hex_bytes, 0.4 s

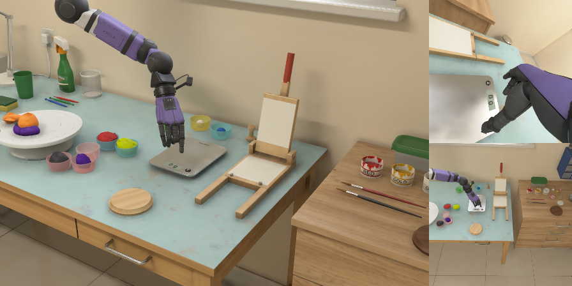R -111 679 1395, -1 100 5, 31 5 -95, 84, tips 15 -15 120, 17 108 117, 4 60 110, -12 67 114, -27 81 104. Base. Camera 773, 0 44 90, 100 -1 0

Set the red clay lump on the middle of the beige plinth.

8008008008008008004E180780C80480080080080E7B67A180F76572683071A708800800800
